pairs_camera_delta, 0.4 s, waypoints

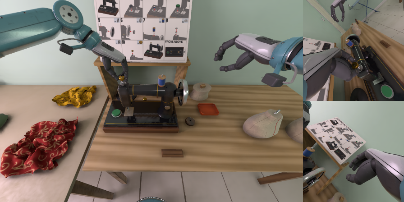R 236 -129 367, -18 17 97, -25 -96 12, 22, tips 15 28 124, 23 65 126, 7 65 125. L -135 -97 453, -1 70 72, -99 9 -11, 4, tips 17 -42 121, 25 -74 128, 5 -48 120. Base. Head 0 46. Camera 540, 0 -69 -72

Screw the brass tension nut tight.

R: position x=+0 y=+1 z=-4 rotation rx=+0.2 ry=+0.0 rz=+0.0 index index_x=+0 index_y=+0 index_z=+0 middle middle_x=+0 middle_y=+0 middle_z=+0 | L: position x=+8 y=+3 z=-9 rotation rx=-0.1 ry=+1.3 rz=+1.0 grip=+7 thumb thumb_x=+0 thumb_y=+4 thumb_z=+0 index index_x=-1 index_y=-3 index_z=-1 middle middle_x=+0 middle_y=-4 middle_z=+0 | base forward=+0 left=+0 turn_left=+0.0
